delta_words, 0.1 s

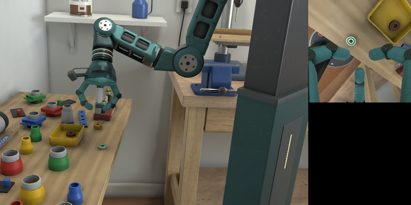R -148 389 1002, -8 100 0, -14 -1 99, 36, tips 0 -27 137, 23 13 136, -23 13 137. Base. Camera 501, 2 33 94, 100 -6 0

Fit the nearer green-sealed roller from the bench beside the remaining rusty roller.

R right 17 down 13 near 13 ccw 1 tipright 4 open 1t500500500i500500500m500500500 B500500500
